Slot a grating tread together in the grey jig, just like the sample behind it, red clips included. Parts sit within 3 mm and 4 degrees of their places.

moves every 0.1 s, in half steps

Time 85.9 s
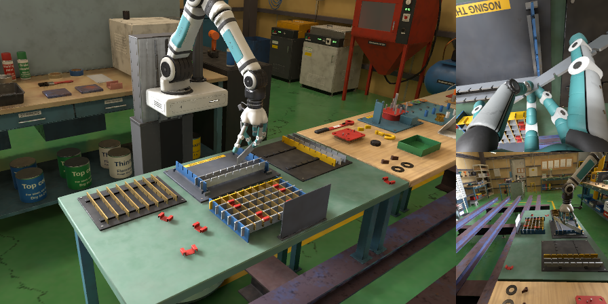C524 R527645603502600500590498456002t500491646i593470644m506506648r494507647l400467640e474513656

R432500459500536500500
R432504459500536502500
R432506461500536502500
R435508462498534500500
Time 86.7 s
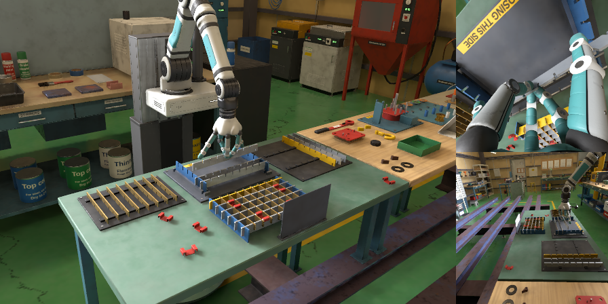C524 R503651588502600500561498421002t500491646i594470643m506506648r494507647l400467640e466514649

R486508495498506500500i498501501
R494502498
R498498500
R498498500
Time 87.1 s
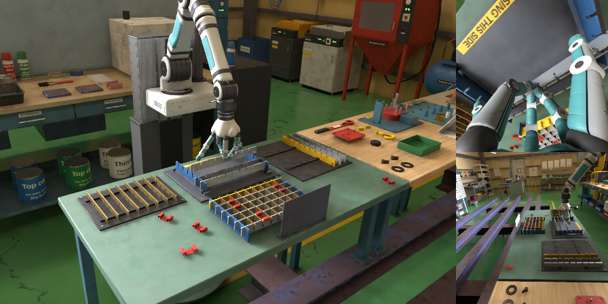C524 R502652587502600499560498420002t500491646i592470644m506506648r494507647l400467640e466514648

Ri498500501
R498498502
hold
hold
hold
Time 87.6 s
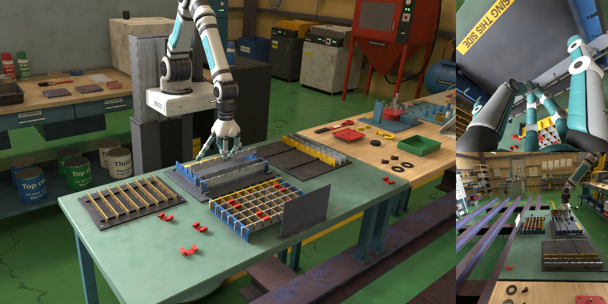C524 R502652587502600499560498420002t500491646i591470645m506506648r494507647l400467640e466514648

R498498500500502500500
R498500500
R498502502500502500500
R498506502
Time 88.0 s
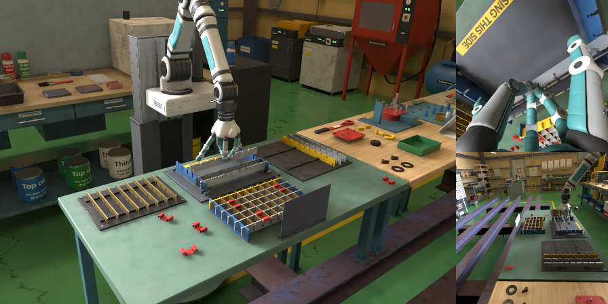C524 R502653587502600499559498419002t500491646i591470645m506506648r494507647l400467640e466515647

R498508500
R498508500
R496506500
R496506502
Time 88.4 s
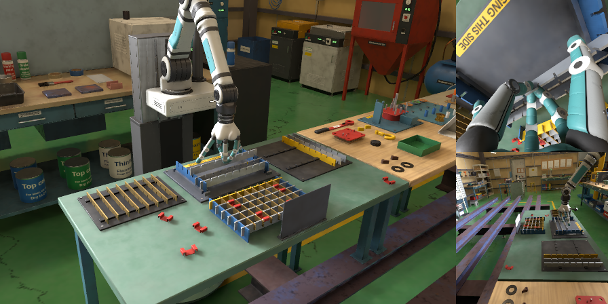C524 R502655587502600499559498419002t500491646i591470645m506506648r494507647l400467640e467516646

R498508502
R498508500
R498506500
R498506500
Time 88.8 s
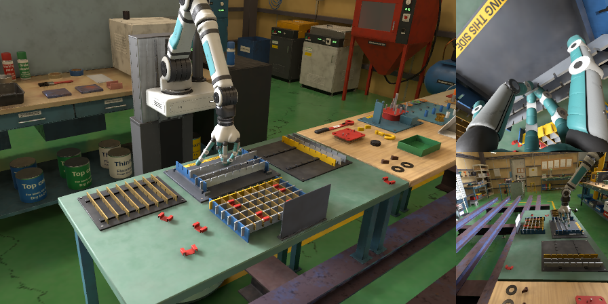C524 R502658587502600499559498419002t500491646i591470645m506506648r494507647l400467640e468517645

R498508502
R498508500
R498508500
R498506500
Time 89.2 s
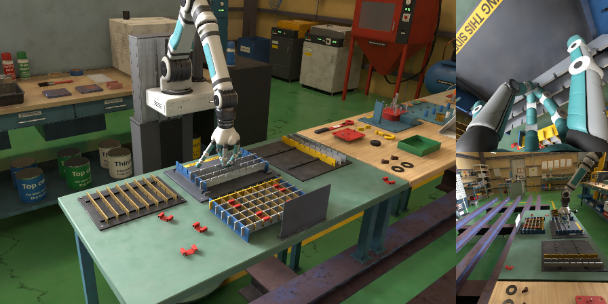C524 R502660587502600499559498419002t500491646i591470645m506506648r494507647l400467640e469518643

R498504502
R498502502
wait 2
R498498500t500507496m493492493r506494495
Rt500502499m498497498r502498499
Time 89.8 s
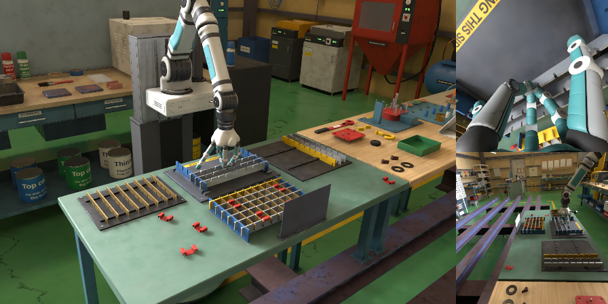C524 R502661587502600499559498419003t500490647i591470645m506507648r494507647l400467640e469518642

Rt500499500m500501500r500501500
Rm500501500
Rm500501500r500501500
Rt500499499m500501499r500501499
Rt500497499m501502499r498502499
Rt500494499i507498496m503505499r497504499l496499497
Rt500495500i513496492r498504500l493498495
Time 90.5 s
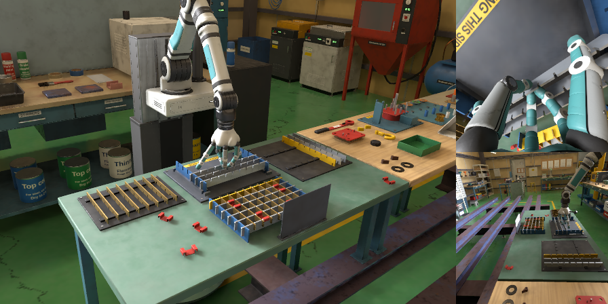C524 R502661587502600499559498419010t500486646i592470644m508509647r492510646l400467640e469518642

Rt500498501i513496492m502504500
R498494502i512496491m500502500l494498495
R498482502i510497492
R500468502i508498493l496499497
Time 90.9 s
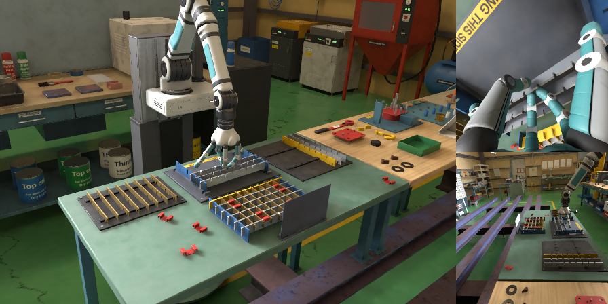C524 R502660587502600499559498419016t500484647i607465634m509513647r491512647l394465635e468517643

R508462508500506500500l496499497
R523464517500512500500i503499497l496499496
R547472532500520500500l496499496
R568478545500530500500
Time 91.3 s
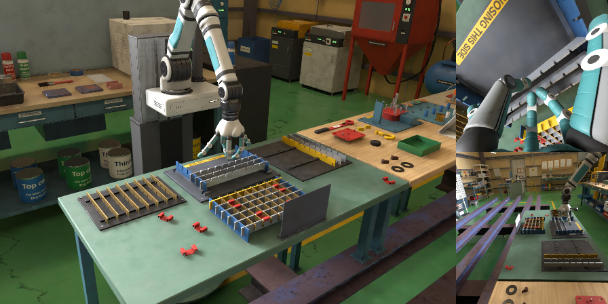C524 R508652591502600498551498414016t500484647i612464629m509513647r490513647l391465633e468514649

R578482553500534500500
R580486555500536500500
R580492555502536500500
R580494555502536500500
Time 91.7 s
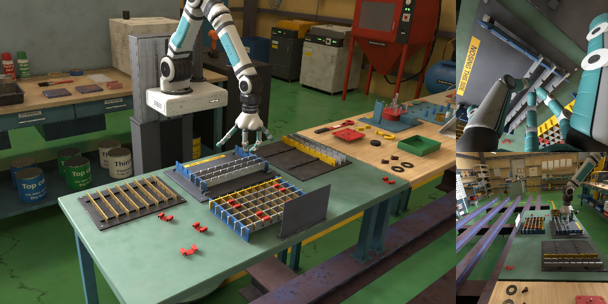C524 R526650603500600498526498404016t500484647i613463629m509513647r490513647l391465633e475514655

R580494555502536498500
R580494555502536498500
R580496553502536498500
R580498553500536498500
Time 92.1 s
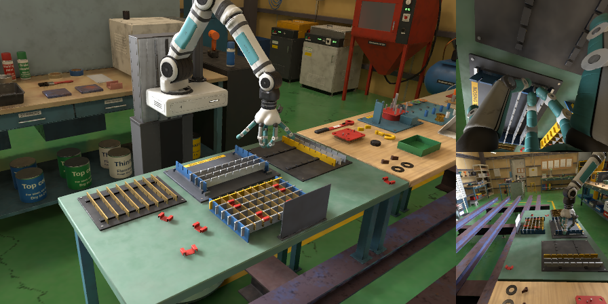C524 R542649614500600499502499400016t500484647i613463629m509513647r490513647l391465633e483517658

R578498553500536500500
R578500555502536500500
R580500555502536498500
R580500553500536498500
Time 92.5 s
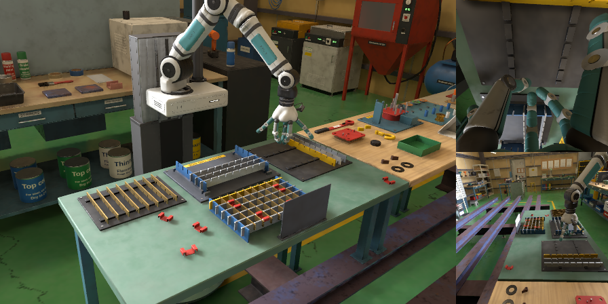C524 R563649627499600499471499404016t500484647i613463629m509513647r490513647l391465633e492521662

R580502553500536498500
R580504555502536498500
R578506555502536498500
R578508553502536498500
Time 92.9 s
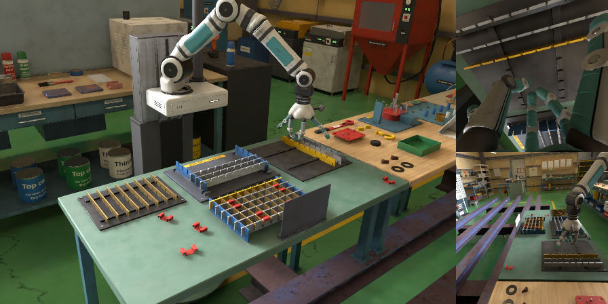C524 R581651639499600499446499416016t500484647i613463629m509513647r490513647l391465633e502528666

R580510553502536498500
R578514553500534498500
R574522551500532498500
R564528546500530498500
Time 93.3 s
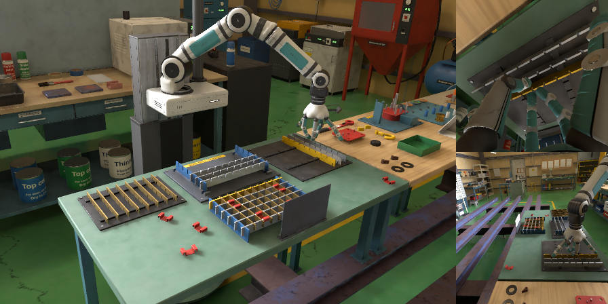C524 R599654650500600500426499433016t500484647i613463629m509513647r490513647l391465633e513539670

R539526529500520498500
R514518511
R502508502502502498500
R498504500
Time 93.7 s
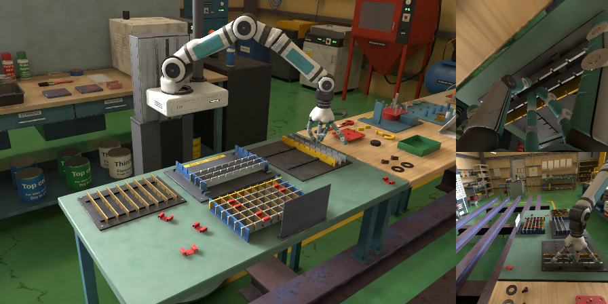C524 R605659654500600500420500440016t500484647i613463629m509513647r490513647l391465633e518544671

hold
R496500500
hold
hold
R498498500
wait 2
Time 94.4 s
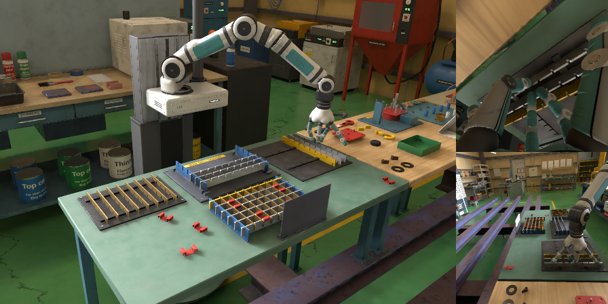C524 R605660654500600500420500440016t500484647i613463629m509513647r490513647l391465633e518545671

hold
R496508500
R496518502t500502500m499499500r501499500
R496524502t500505500m497496500r503496500
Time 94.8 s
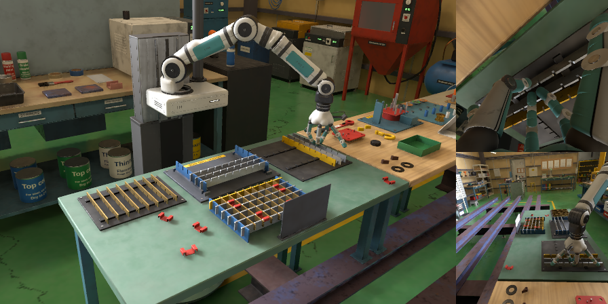C524 R604663654500600500420500440014t500486647i613463629m509513647r491512647l391465633e519546671

R498520500t500505500
R498512500t500505500m497496500r504496500
Rt500505500m497495500r504495500
Rt500505500m496495500r504495501
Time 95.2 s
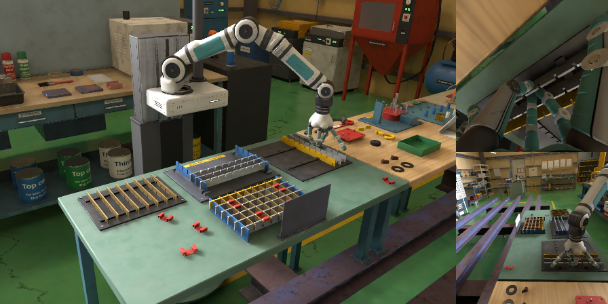C524 R604665654500600500420500440005t500491648i613463629m507509648r493509648l391465633e520547671

Rt500501499m495494501r502498499
Rt500505496i499500501m496496496r504495495l497499497
Rt500509494i496501504m494493493r506492493l500500499
Rt500513492i494502505m493491490r508490492l503501502
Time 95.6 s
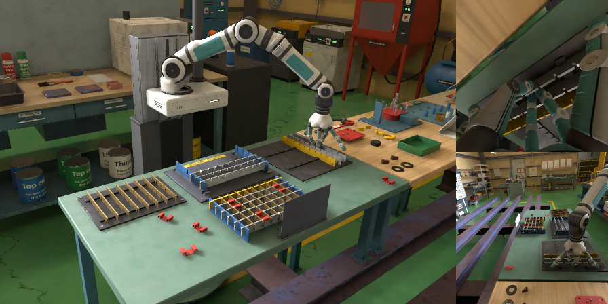C524 R604666654500600500420500440003t500491647i612464630m506508648r494507648l392465633e520547671

Rt500512493i494502505m493492493l505501504
Ri494502505m493491493l504501503
R498494500i494502505l502501502
R498484500i494502504l501500501
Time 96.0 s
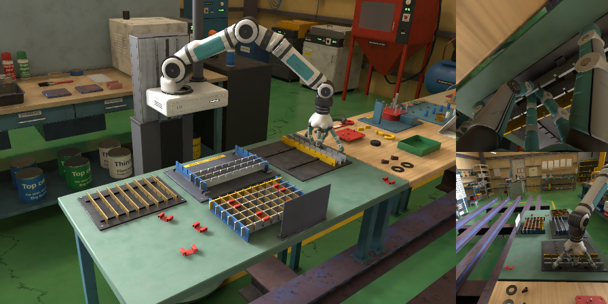C524 R604665654500600500420500440002t500492646i603466637m506507647r494507647l399467640e520547671

R496474500i494502504
R496462500i494502504l501500500
R498458500i493502504
R498464500i493502504
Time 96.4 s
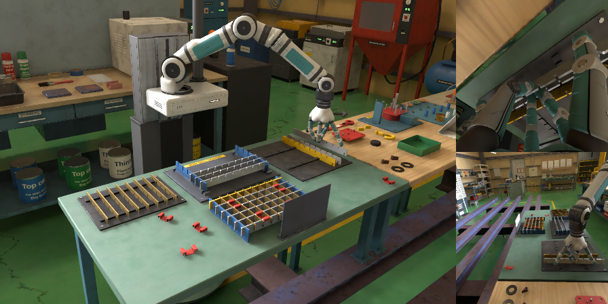C524 R604658654500600500420501440002t500492646i595469642m506507647r494507647l404469642e517544671

R496476500i494502503
R498486500i495502502
Rl496499497
Ri498501501
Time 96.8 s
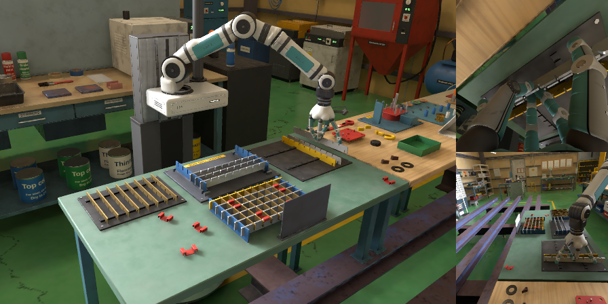C524 R604656654500600500420500440002t500492646i589471645m506507647r494507647l405469643e517543671

hold
R496494500
R494490498
R490486496500496500500
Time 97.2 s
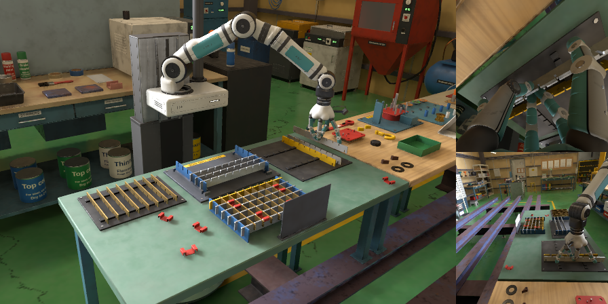C524 R604655654500600500420500440002t500492646i589471645m506507647r494507647l405469643e516542671

R478480491500492500500
R463476481500486500500
R447472472500478500500
R431470465500472500500
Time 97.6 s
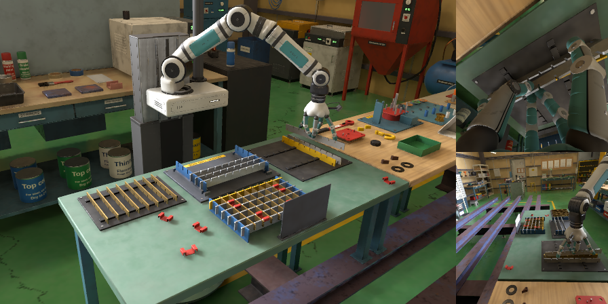C524 R595651649500600500429500430002t500492646i589471645m506507647r494507647l405469643e511536670

R420472457500468500500
R414476455500466502500
R412482453500464502500
R412486451500464502500
